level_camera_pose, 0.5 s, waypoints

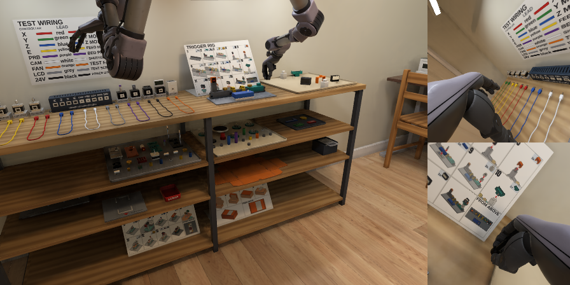R 306 327 1706, 0 100 0, -41 0 91, 9, tips 15 35 124, 22 61 126, 5 56 123, -11 40 60, -27 37 54. L -496 96 1180, -25 97 -4, 97 25 -6, 96, tips 15 12 123, 26 -105 124, 5 -106 125, -16 -106 122, -40 -102 103. Base. Camera 1236, -2 39 92, 100 5 0
R576582677500600500459500591009t500500500i500500500m500500500r500500500l500500500 L376524545475597496597525494096t500500500i500500500m500500500r500500500l500500500 B500500500

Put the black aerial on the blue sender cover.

R560579666500600500428500569000t502513496i499489496m500496498r500501496l500501498
